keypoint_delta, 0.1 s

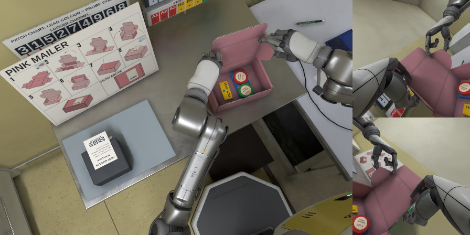R 290 798 461, -49 74 45, -70 -65 30, 31, tips 13 18 134, 16 84 135, 7 47 80, -11 43 72. L 109 799 400, 10 74 66, -37 65 -67, 31, tips 13 -18 134, 16 -83 136, 7 -47 80, -11 -44 71. Base. Camera 975, 0 96 28, 100 0 0

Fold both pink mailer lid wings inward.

R518498516468494477482495480t500502500i501500500m500500500r500500500 L476498501540493502527494495t500498500i500500500m500500500r500500500 B500500500
